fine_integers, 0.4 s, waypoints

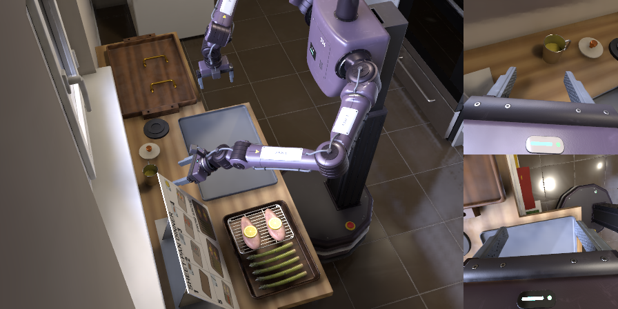R 467 -181 153, -10 -15 -98, -99 5 9, 110. L 697 193 113, 72 -34 -60, -42 -91 0, 78. Base. Camera 803 1324 1592, -16 -61 -78, -96 26 -1
46664,-18080,15259,20467,-21405,603,11000,69748,19268,11316,25879,-5680,12897,7783,0,0,0

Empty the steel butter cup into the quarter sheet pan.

46679,-18153,15232,20475,-21409,586,11000,76211,13118,10084,24917,-6294,13511,7783,-5,8,2
